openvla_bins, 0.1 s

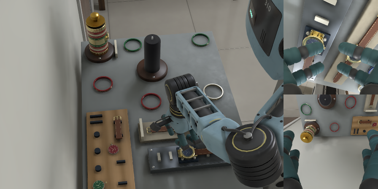R -31 -330 1104, 2 64 77, 10 77 -64, 112, tips 19 -66 131, 19 66 131, -19 66 131, -19 -66 131. L 112 127 1173, 6 64 77, -46 -66 59, 19, tips 19 18 109, 19 -17 109, -19 -18 110, -19 18 109. Base. Camera 1057, -2 -64 -77

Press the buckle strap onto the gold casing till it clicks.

128 128 128 128 128 128 255 128 128 128 128 128 128 128 128 128 128 128 128 108 124 133 128 107 105 44 128 128 128 128 128 128 128 128 128 128 128 128 128 128 128
